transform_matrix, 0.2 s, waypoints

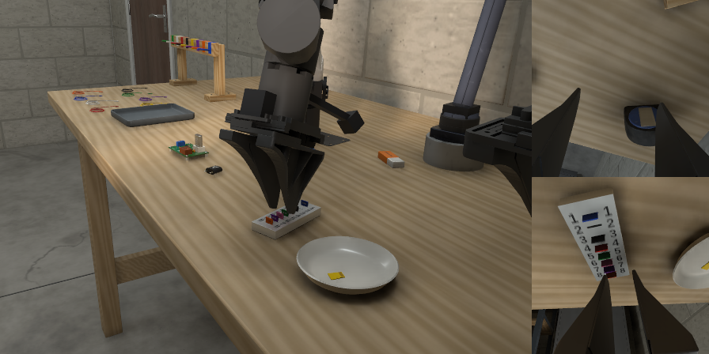R 410 -8 39, 35 9 -93, -14 99 4, 24. L 398 293 116, -4 -2 -100, 5 100 -2, 75. Camera 772 351 260, -64 -69 -35, -74 68 2
right matrix: -0.927 -0.138 0.349 0.410 -0.114 0.989 0.090 -0.008 -0.357 0.044 -0.933 0.039; gripper: 0.024
left matrix: -0.998 0.052 -0.035 0.398 0.053 0.998 -0.022 0.293 0.034 -0.024 -0.999 0.116; gripper: 0.075

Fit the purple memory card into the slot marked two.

right matrix: -0.924 -0.137 0.357 0.411 -0.116 0.990 0.079 -0.010 -0.364 0.032 -0.931 0.039
